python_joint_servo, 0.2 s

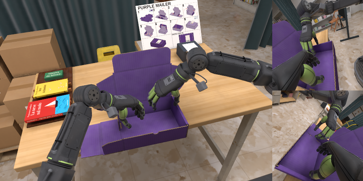R joints 98 13 -79 79 101 -67 -18, 493 88 906, 10 -2 -100, 11 99 -1, 70, tips 15 4 125, 21 89 126, 4 90 125, -13 89 122, -28 91 109. L joints 77 61 -55 97 117 -78 -26, 454 221 904, -9 -20 -97, -41 90 -15, 40, tips 15 -19 125, 21 -74 126, 4 -74 126, -13 -75 122, -28 -77 109. Torso joints 226. Base. Camera -28 311 1461, 75 -16 -64, -26 -96 -6
right.servo_j([1.715, 0.225, -1.387, 1.387, 1.761, -1.166, -0.313])
right.gripper.move(0.070)
right.move_thumb(0.015, 0.004, 0.125)
right.move_index(0.021, 0.089, 0.126)
right.move_middle(0.004, 0.090, 0.125)
right.move_ring(-0.013, 0.089, 0.122)
right.move_little(-0.028, 0.091, 0.109)
left.servo_j([1.350, 1.071, -0.961, 1.697, 2.035, -1.368, -0.452])
left.gripper.move(0.040)
left.move_thumb(0.015, -0.019, 0.125)
left.move_index(0.021, -0.074, 0.126)
left.move_middle(0.004, -0.074, 0.126)
left.move_ring(-0.013, -0.075, 0.122)
left.move_little(-0.028, -0.077, 0.109)
torso.move(0.226)
base.move(0.000, 0.000, 0.000)

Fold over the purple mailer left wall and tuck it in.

right.servo_j([1.681, 0.189, -1.434, 1.379, 1.725, -1.096, -0.303])
right.move_little(-0.027, 0.091, 0.108)
left.servo_j([1.322, 1.208, -0.906, 1.759, 2.137, -1.475, -0.636])
left.move_index(0.021, -0.075, 0.125)
